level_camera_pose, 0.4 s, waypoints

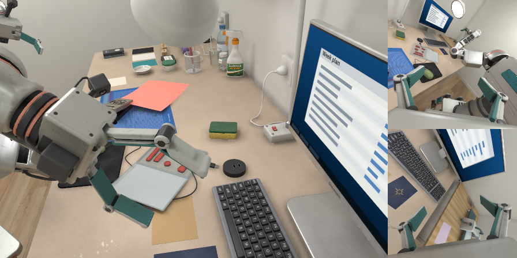R -44 280 270, 78 60 -15, 57 -79 -22, 144. L -590 245 926, 57 29 -77, -64 -43 -63, 144. Camera 582, -4 54 84, 100 7 0
R489570318578560485557421478144 L353561482557529423436457437144

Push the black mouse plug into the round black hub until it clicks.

R490571323581558489556419484144
